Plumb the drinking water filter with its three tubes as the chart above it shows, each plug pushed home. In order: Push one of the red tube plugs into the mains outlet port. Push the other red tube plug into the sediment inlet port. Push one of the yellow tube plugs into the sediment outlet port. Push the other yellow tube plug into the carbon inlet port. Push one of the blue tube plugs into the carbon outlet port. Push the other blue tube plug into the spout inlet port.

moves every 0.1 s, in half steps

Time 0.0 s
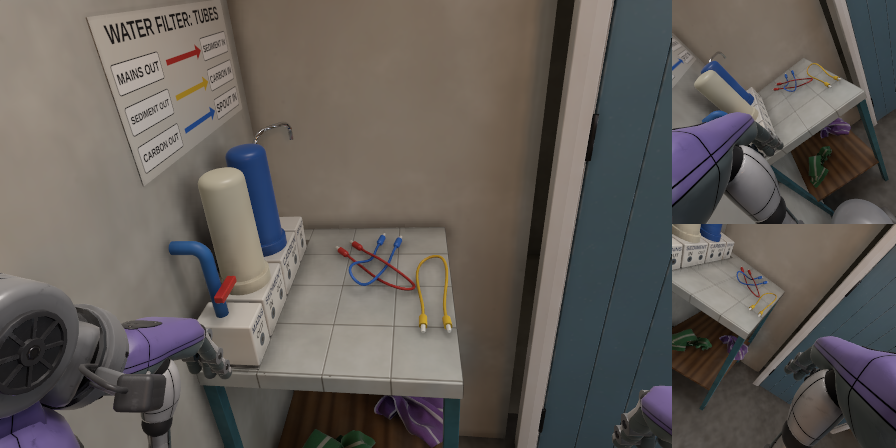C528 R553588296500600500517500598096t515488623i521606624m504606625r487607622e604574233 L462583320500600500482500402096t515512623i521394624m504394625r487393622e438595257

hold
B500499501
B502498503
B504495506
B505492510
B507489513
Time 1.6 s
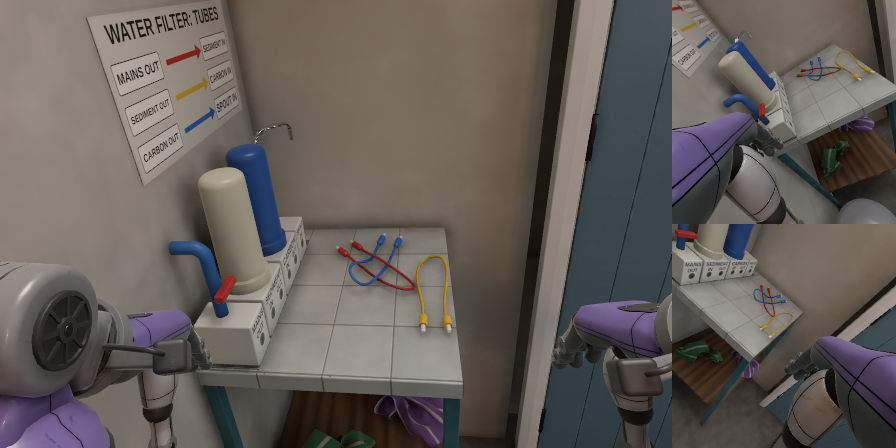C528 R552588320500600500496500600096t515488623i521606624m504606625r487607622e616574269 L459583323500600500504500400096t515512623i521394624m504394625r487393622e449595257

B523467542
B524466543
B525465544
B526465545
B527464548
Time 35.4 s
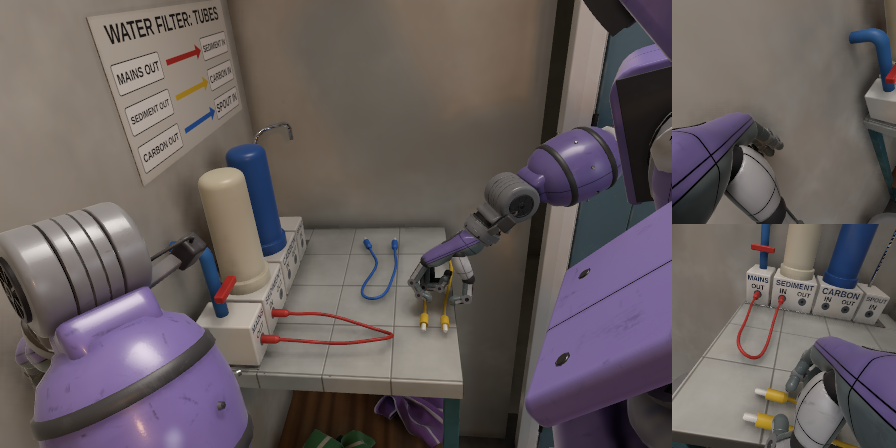C528 R537630407489592462405502532017t517524607i517569608m506544574r490540566e635558423 L439583327500600500584500446096t515512623i521394624m504394625r487393622e487595281

R523516503500464502500
R516518501500466502500
R510516500500470502500
R506510499500482502500
hold
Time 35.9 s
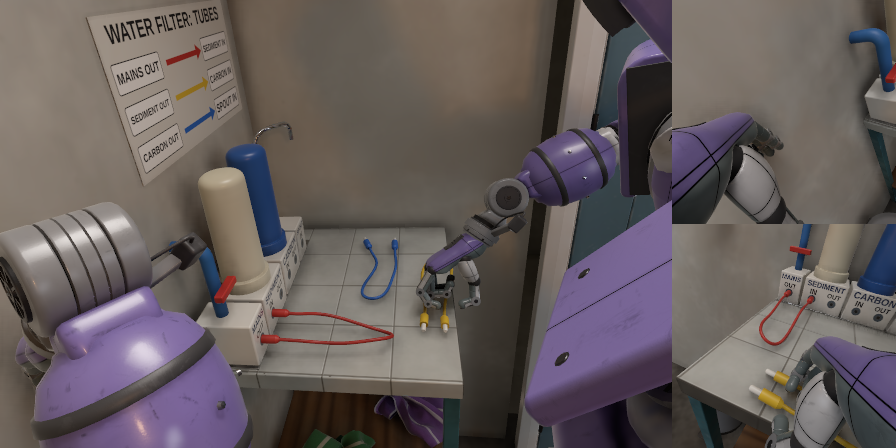C528 R541634408497592461400500508017t517524607i517569608m506544574r490540566e633558424 L439583327500600500584500446096t515512623i521394624m504394625r487393622e487595281

R500500498500498500500
R500500498
hold
R500504498500502500500t500502500i500498500
R496514489500510500500t500503499i500497499
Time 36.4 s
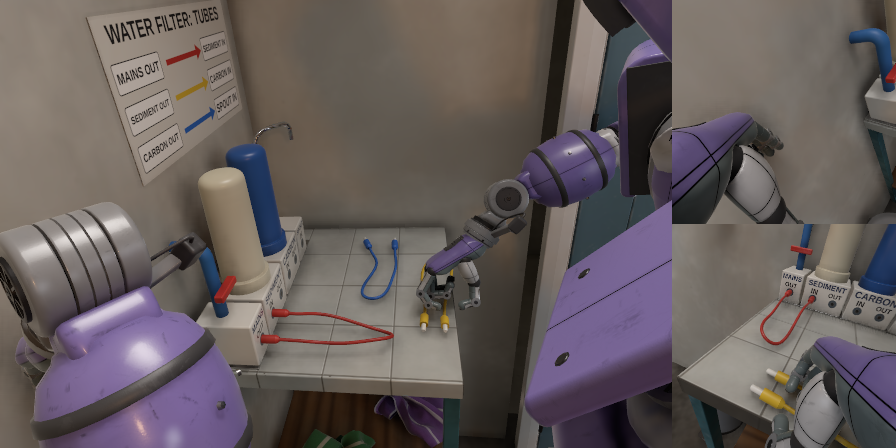C528 R541634407496592461400500509015t517525607i517568608m506544574r490540566e633559424 L439583327500600500584500446096t515512623i521394624m504394625r487393622e487595281

R493526477500518500500t500502500i500498500
R493526477500514500500t500502499i500498499
R495518487t499500500i500501500
Rt500499500i500501500
R500504500t500499500
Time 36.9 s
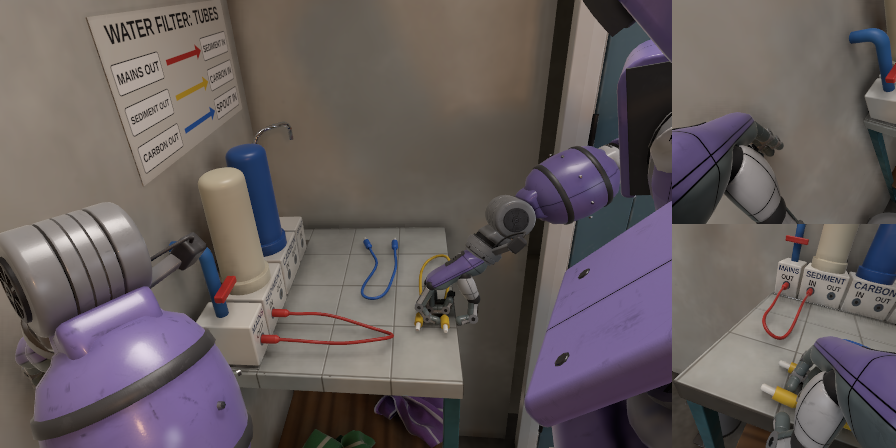C528 R539639404493592461401500517014t517527606i517567607m506544574r490540566e634564422 L439583327500600500584500446096t515512623i521394624m504394625r487393622e487595281

hold
hold
hold
hold
Rt500502500i500498500
Rt500505500i500495500
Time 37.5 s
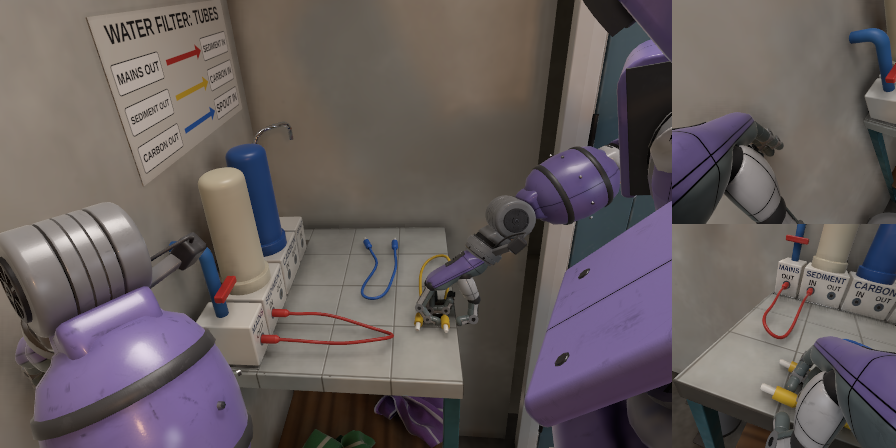C528 R539639403493592461401500517012t517528606i517566608m506544574r490540566e634564422 L439583327500600500584500446096t515512623i521394624m504394625r487393622e487595281

hold
Ri500495500
Ri500495500
Rt500501500i500495500
Rt500502500i500495500
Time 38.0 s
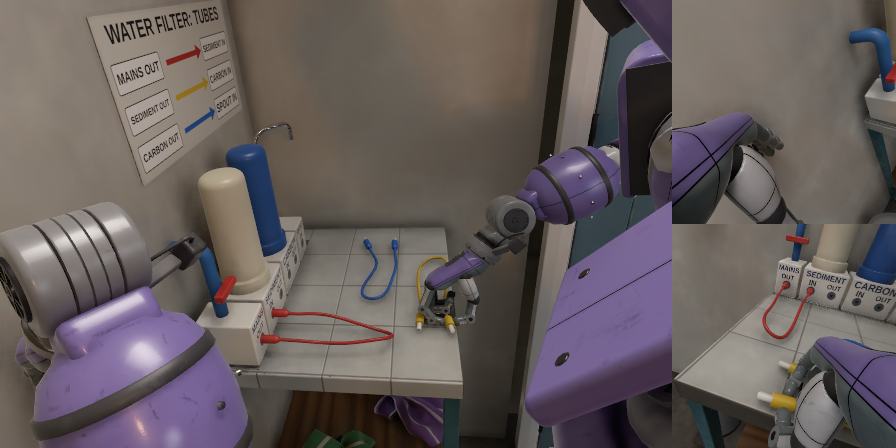C528 R539639403493592461401500517005t517532606i518559608m506544574r490540566e634564422 L439583327500600500584500446096t515512623i521394624m504394625r487393622e487595281

Rt500500499i500499499
Rt501504498i501496497m500500498r500500499
Rt501508496i501493495m500500497r500500497
R500498500i501492496m500500497
R500486500t501509496i502491496m500500497r500500497
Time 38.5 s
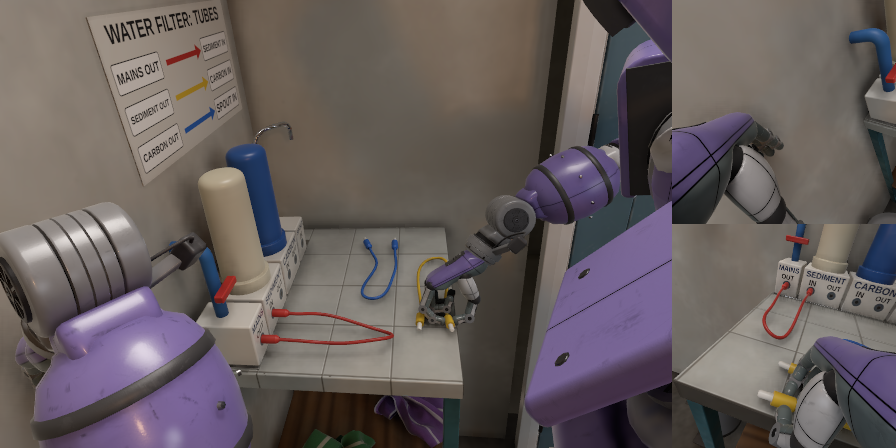C528 R539639403493592461401500517002t518533605i518558607m507544571r490540563e634564422 L439583327500600500584500446096t515512623i521394624m504394625r487393622e487595281

R498470502500502500500t501508497m500500497r500500497
R495456507500510498500m500500497
R492448512499518496500m500500497r500501497
R486440519499528496500
R479438527497534497500t501508496m500500497r500501497
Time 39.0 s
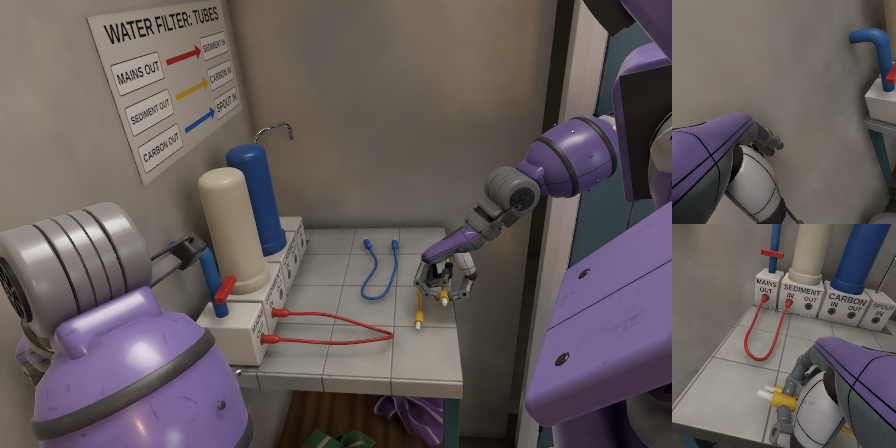C528 R537625407489592462405502532002t518534606i519558607m507544566r490541558e633553425 L439583327500600500584500446096t515512623i521394624m504394625r487393622e487595281

R473442534497536495500
R468448542497536495500
R461456547497536497500m500501498r500501499
R457464550497534497500
R452470553497536497500
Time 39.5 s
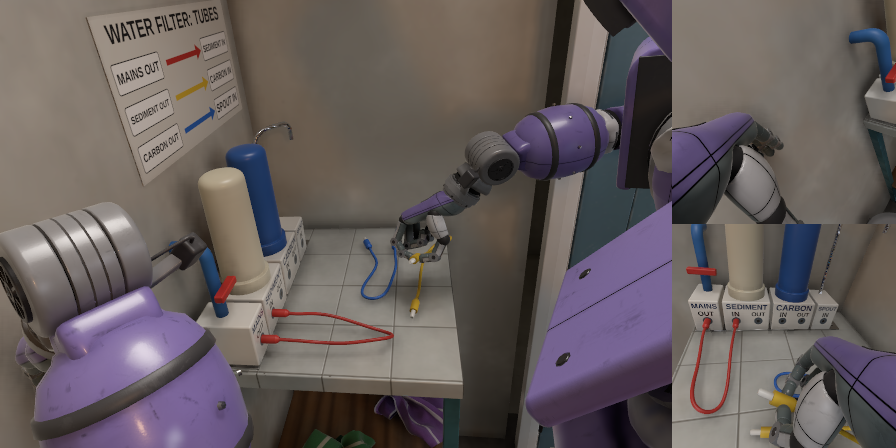C528 R526613420481591464422508562003t518534606i519558608m507545563r490543556e631559425 L439583327500600500584500446096t515512623i521394624m504394625r487393622e487595281

R450476552497536497500
R447484550497536495500
R443490549497536497500
R440496545495534497500
R441502541495534497500
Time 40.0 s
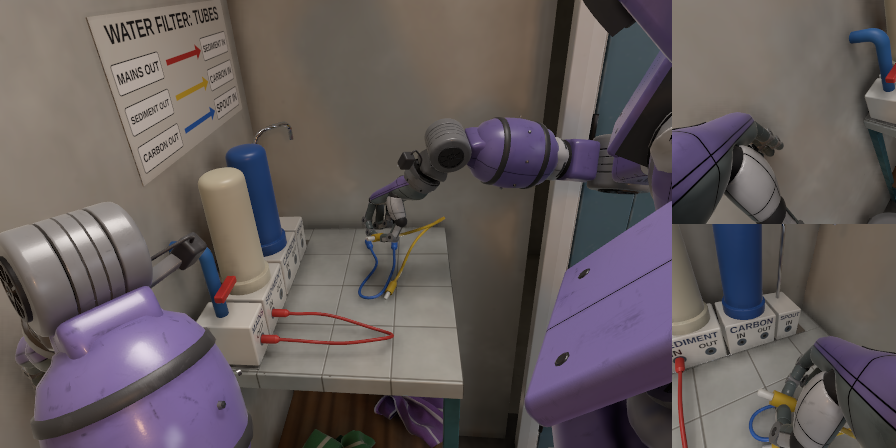C528 R511610433473591467447514584003t518534606i519558608m507545563r490543556e614578424 L439583327500600500584500446096t515512623i521394624m504394625r487393622e487595281

R440508537497536497500
R439514531498536498500
R439520523498536498500
R440526515496536499500
R441532502496536499500
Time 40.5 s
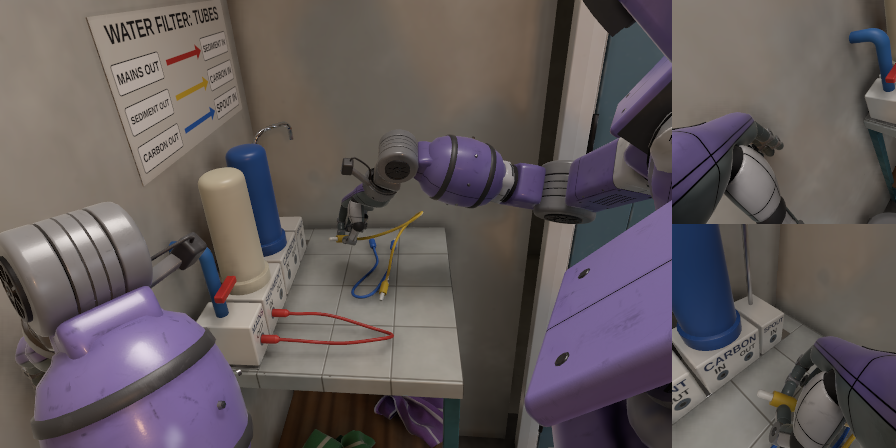C528 R494614440465590474478519596003t518534606i519558608m507545563r490543556e591587421 L439583327500600500584500446096t515512623i521394624m504394625r487393622e487595281

R443540492496536499500
R446544479496536501500
R450546468496536501500e439522464
R456548458498532500500
R464544455498528500500
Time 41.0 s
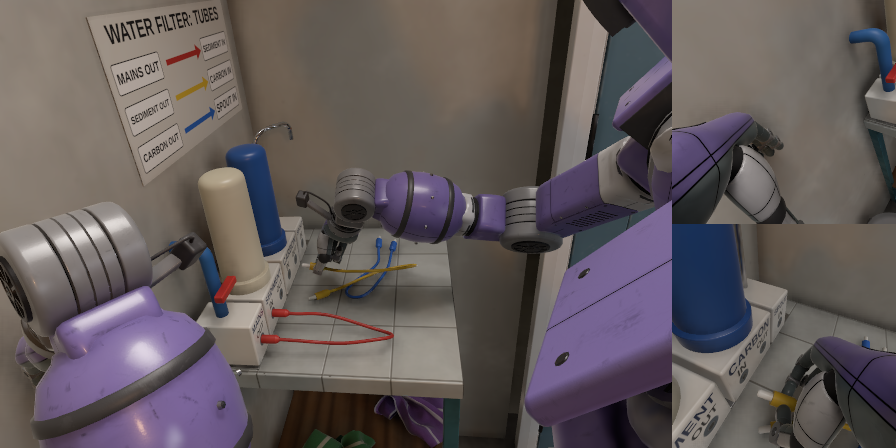C528 R480626432458589482509523597003t518534606i519558608m507545563r490543556e574593412 L439583327500600500584500446096t515512623i521394624m504394625r487393622e487595281

R474540452498518500500
R481532459500508500500
R487526466
R488518472
R485510485
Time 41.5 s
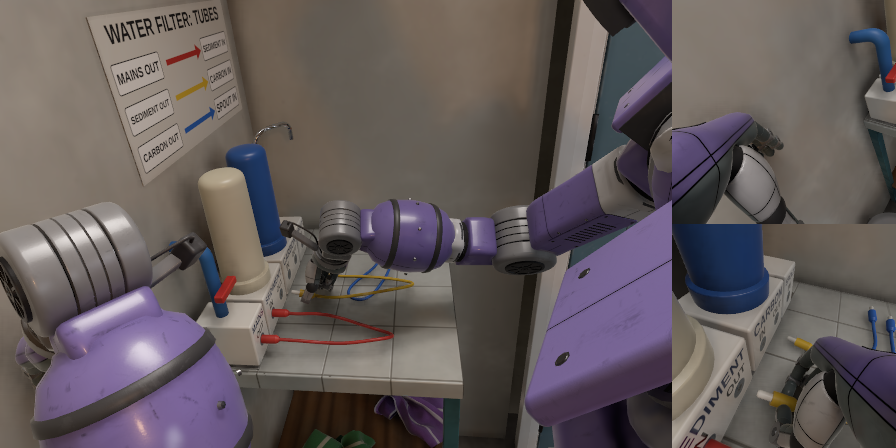C528 R475633423457589485515524596003t518534606i519558608m507545563r490543556e567598404 L439583327500600500584500446096t515512623i521394624m504394625r487393622e487595281

R483504497
R486500503
R488498502
hold
hold
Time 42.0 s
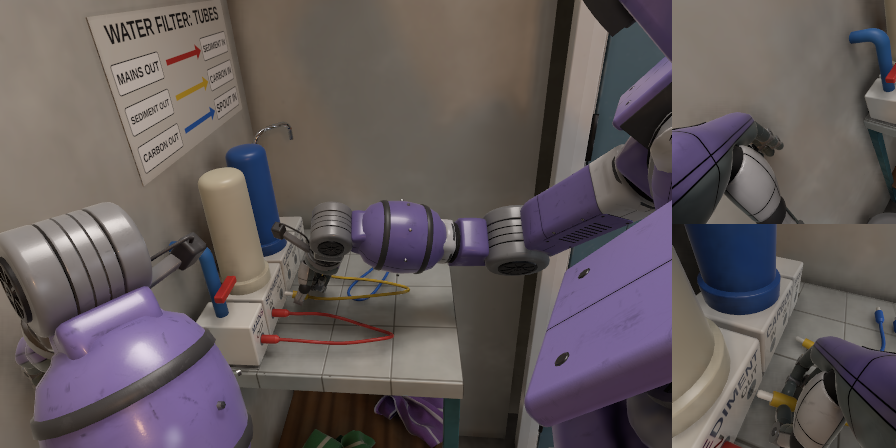C528 R472633423457589485515524596003t518534606i519558608m507545563r490543556e564597403 L439583327500600500584500446096t515512623i521394624m504394625r487393622e487595281

hold
hold
hold
hold
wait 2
R497506505
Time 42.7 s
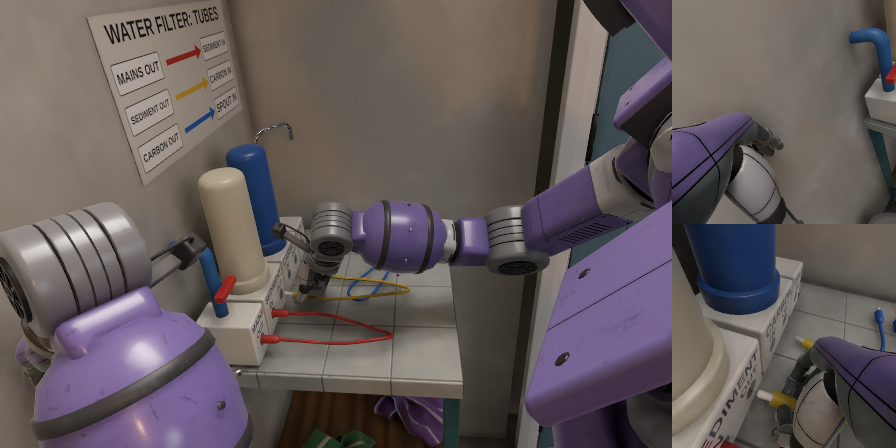C528 R472633423457589485515524596003t518534606i519558608m507545563r490543556e564597403 L439583327500600500584500446096t515512623i521394624m504394625r487393622e487595281

R491510508
R491506506
R494500501
R494498501
R494498499
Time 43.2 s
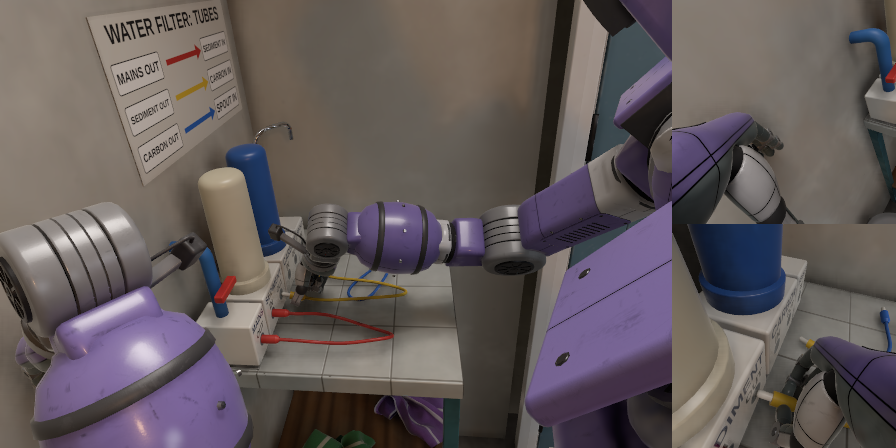C528 R470635425457589485515524596003t518534606i519558608m507545563r490543556e563596402 L439583327500600500584500446096t515512623i521394624m504394625r487393622e487595281

R494498499
R494498499
R494494499
R495490497
R493490497
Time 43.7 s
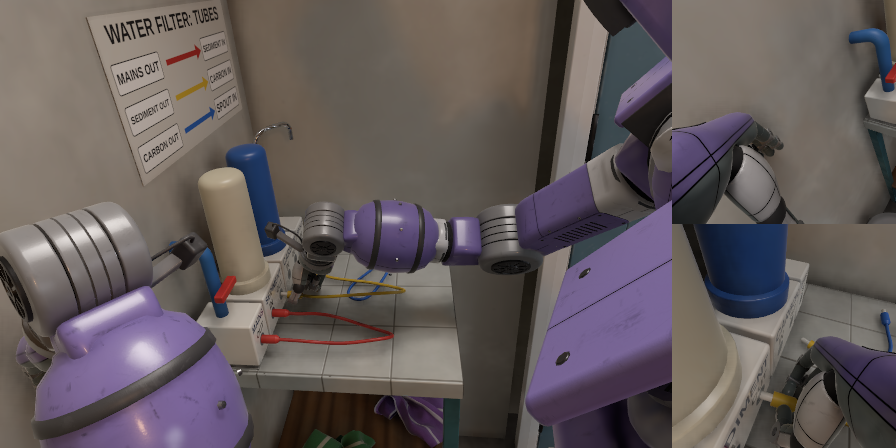C528 R469633424457589485515524596003t518534606i519558608m507545563r490543556e561596402 L439583327500600500584500446096t515512623i521394624m504394625r487393622e487595281

R491492498
R491494498
hold
hold
R495496497t502509495i501489494
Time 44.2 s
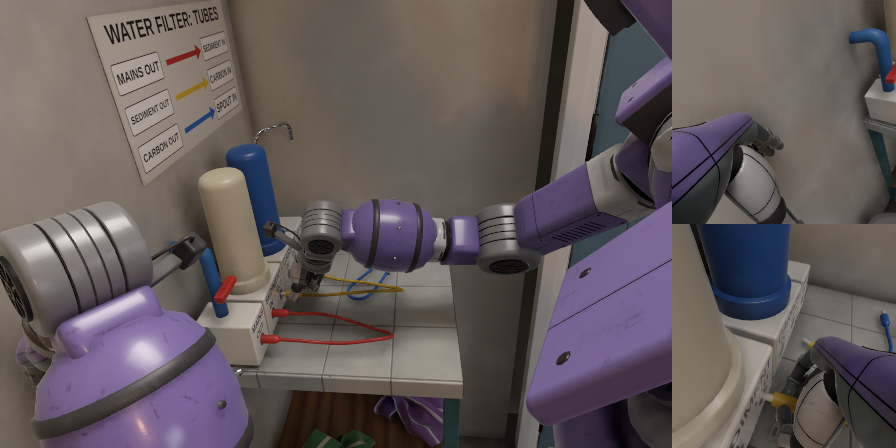C528 R469633424457589485515524596002t517534606i519558608m507545563r490543556e561595402 L439583327500600500584500446096t515512623i521394624m504394625r487393622e487595281

R497494495t503515492i502484490
R492494493
R489494496t503517491i504483490
R483494497t502516491
R481494498
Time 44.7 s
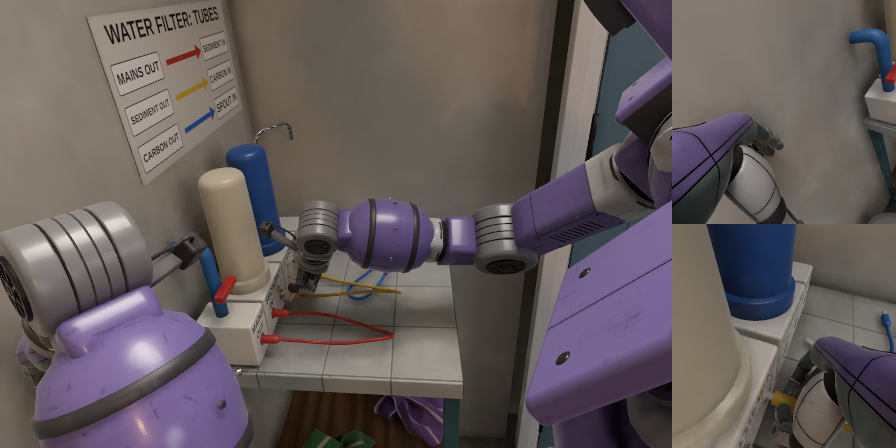C528 R467632424457589485515524596001t518535606i518558608m507545563r490543556e559595401 L439583327500600500584500446096t515512623i521394624m504394625r487393622e487595281

R479494498
R477496499
R477496499
R479496498
R481494496
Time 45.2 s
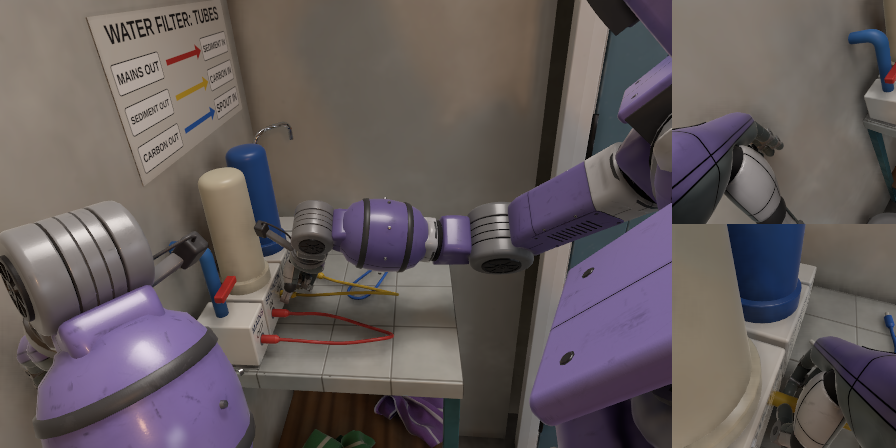C528 R466632424457589485516524596001t517535605i518558608m507545563r490543556e557594401 L439583327500600500584500446096t515512623i521394624m504394625r487393622e487595281

R483496497e491490504
R495496495
R505498495
R505498495
R503498495t501516491
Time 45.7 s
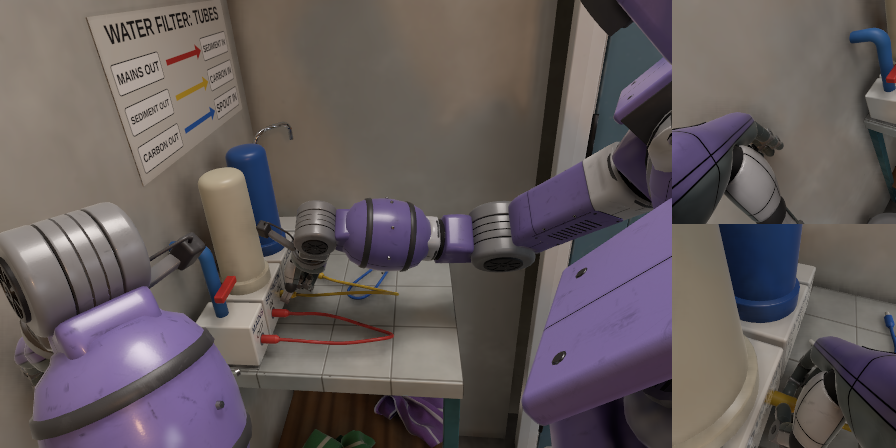C528 R466632424456589485515524596001t519535606i518558608m507545563r490543556e559594402 L439584327500600500584500446096t515512623i521394624m504394625r487393622e487595281

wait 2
R499498496t500508496i502490495
R500496498t501500500i500499500
R507480503502502500500t500499500i500501500
R519464510506504499500t500498500i500501499
R533462530512508498500t500497500i500501499
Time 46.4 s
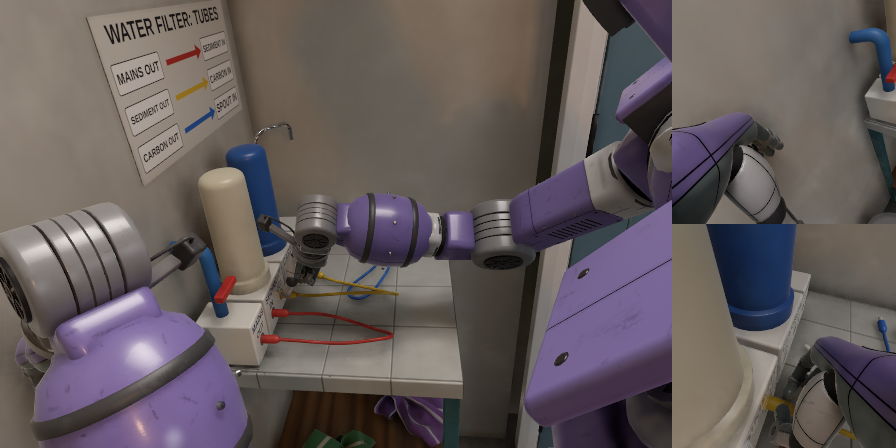C528 R468628425457589487516522596003t519534606i518559608m507545563r490543556e559594403 L439584327500600500584500446096t515512623i521394624m504394625r487393622e487595281

R543472550516510497500t499494501i499507500m500499504r500499504
R544490564515510495500t499492501i499510500m500499506r500499505
R545508568515510495500t499493501m500500506r500499505
R537522560515510495500t499496500i500503500m500500506r500499505e526498517
R528530547513510495500m500499505r500499505e519498510
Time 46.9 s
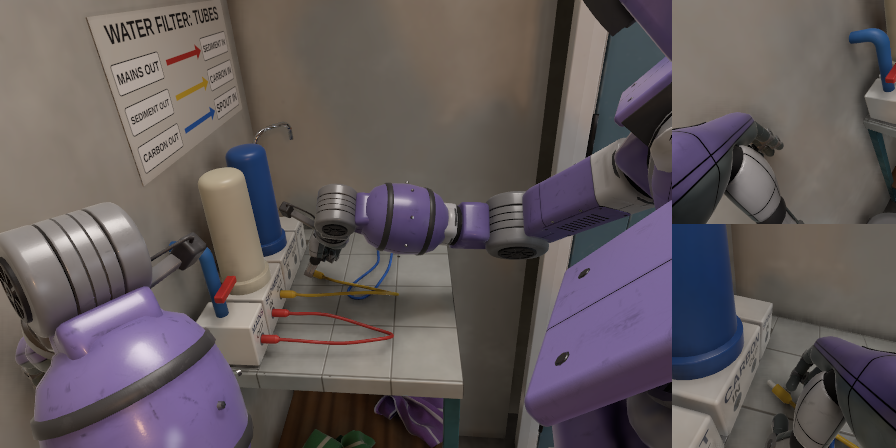C528 R479627441460592504526507596017t518525607i517569608m507544570r490541562e567593409 L439583327500600500584500446096t515512623i521394624m504394625r487393622e487595281

R519536533511508496500
R510536516509506496500m500500502
R505522505
R502508502
hold
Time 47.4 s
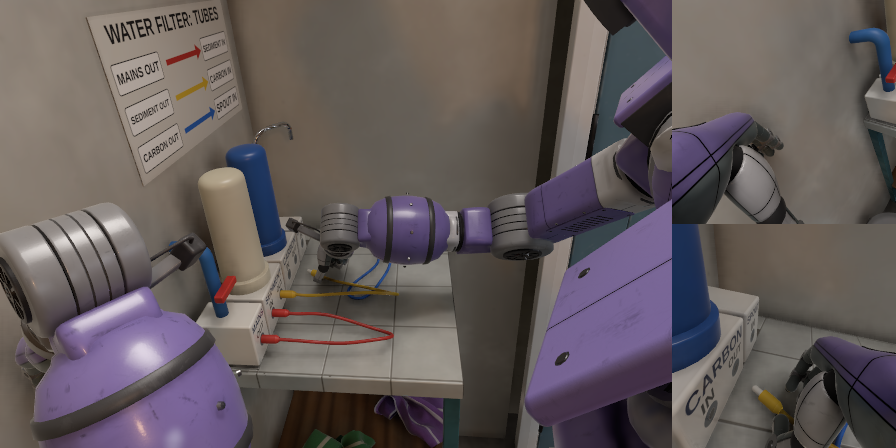C528 R483634446463592512531500595017t517524607i517569608m507544574r490541566e568594408 L439584327500600500584500446096t515512623i521394624m504394625r487393622e487595281

hold
R493504506t500503500i500498500
R490510510t500503499i500497499
R490516510t500502500i500498500
R490520508502498500500t500501499i500498499
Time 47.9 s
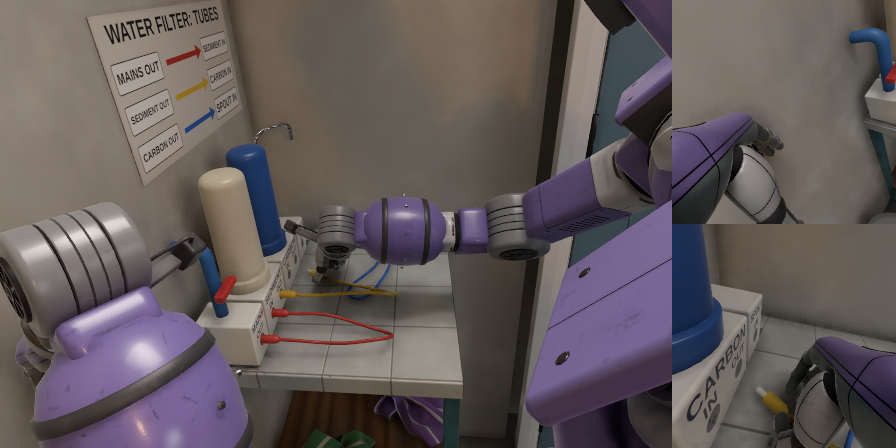C528 R481636448463592511531500595013t517527606i517567608m507544574r490541566e566594407 L439583327500600500584500446096t515512623i521394624m504394625r487393622e487595281

R491518506t500500501i500501500
R495516503t500499500i500501500
Rt500499500
R500504500
hold
hold
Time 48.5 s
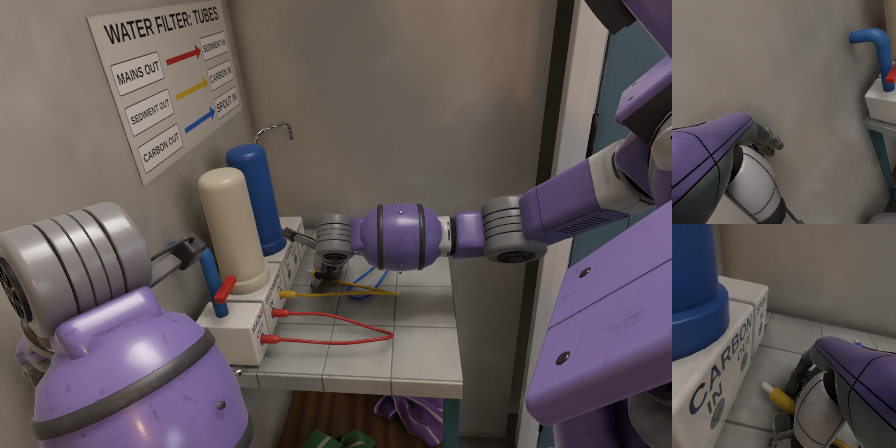C528 R480639449463592512530500595014t517526606i517567608m507544574r490541566e565594406 L439583327500600500584500446096t515512623i521394624m504394625r487393622e487595281

Rt500503500i500497500
Rt500505500i500495500
hold
Ri500495500
Rt500502500i500495500
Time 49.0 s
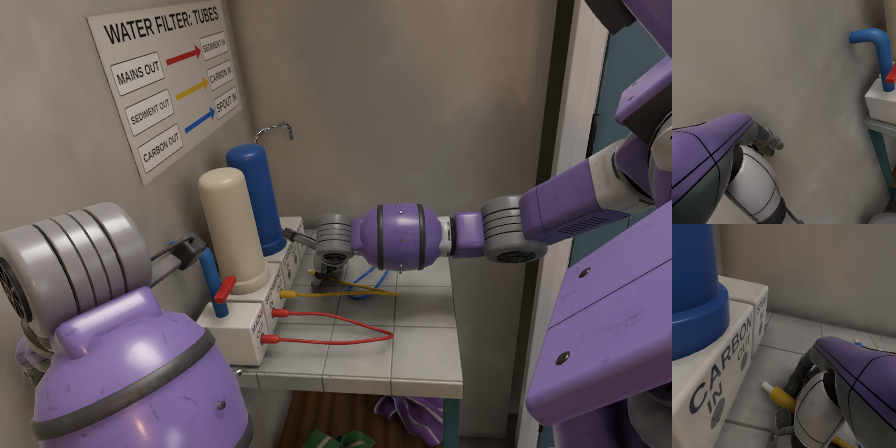C528 R480639449463592512530500595006t517531606i518562608m507544574r490541566e565594406 L439583327500600500584500446096t515512623i521394624m504394625r487393622e487595281

Ri500498500
Rt501501499i501498499
Rt501504497i501495497m500500497r500500497
R500498500t501507496i502492495
R504486499498498502500i501493496m500500497r500500497
